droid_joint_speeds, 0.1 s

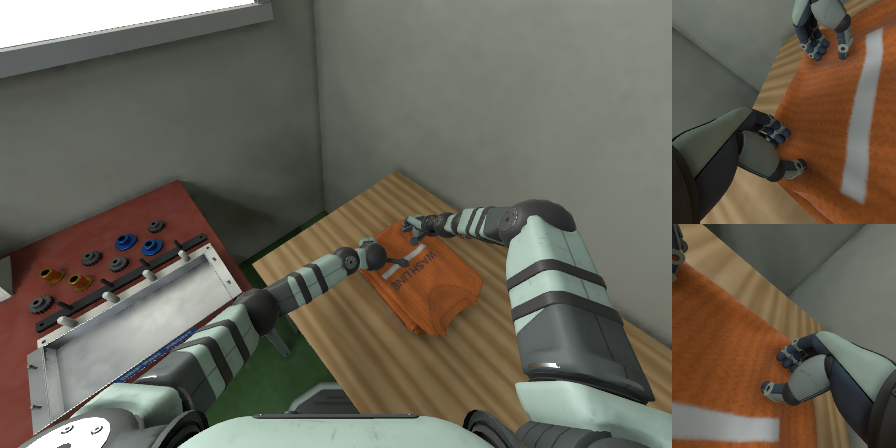R joints 94 19 9 63 -13 -1 -32, 630 -257 59, 0 5 -100, 96 28 2, 34, tips 14 16 104, 18 63 106, 3 62 105, -11 64 102. L joints 46 -6 113 62 18 67 -91, 540 -118 61, 1 -10 -99, -100 -5 0, 36, tips 13 -15 104, 17 -64 105, 3 -63 105, -11 -64 102. Torso joints 839. Base. Head 0 52. Camera 129 -3 765, 61 0 -79, 0 -100 0

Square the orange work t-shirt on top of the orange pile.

[0.01, -0.03, 0.00, -0.01, -0.02, -0.02, -0.02, 0.56, 0.000, 0.000, 0.000, 0.000, 0.000, 0.000, 0.000, 0.000, 0.000, 0.000, 0.000, 0.000, -0.01, 0.01, 0.00, 0.04, -0.02, 0.06, 0.04, 0.55, 0.000, 0.000, 0.000, 0.011, 0.003, 0.000, 0.000, 0.000, 0.000, 0.000, 0.000, 0.000, 0.000, 0.000, 0.000, 0.00, 0.00, 0.00]
